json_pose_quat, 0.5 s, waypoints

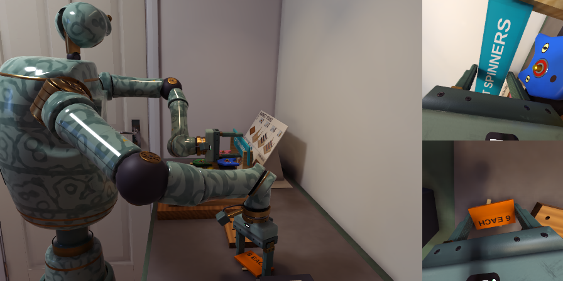R 478 -382 21, 0 0 -100, -32 95 0, 88. L 570 20 210, 99 -13 1, 1 0 -100, 65. Base. Camera 202 -1038 504, 24 94 -24, 97 -24 2
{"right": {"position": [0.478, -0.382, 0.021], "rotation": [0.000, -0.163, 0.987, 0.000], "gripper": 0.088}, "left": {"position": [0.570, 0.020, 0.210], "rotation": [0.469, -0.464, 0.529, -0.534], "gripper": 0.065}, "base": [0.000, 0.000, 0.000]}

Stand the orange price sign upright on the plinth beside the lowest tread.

{"right": {"position": [0.479, -0.381, 0.041], "rotation": [0.003, -0.164, 0.986, 0.000], "gripper": 0.078}, "left": {"position": [0.551, 0.022, 0.221]}}
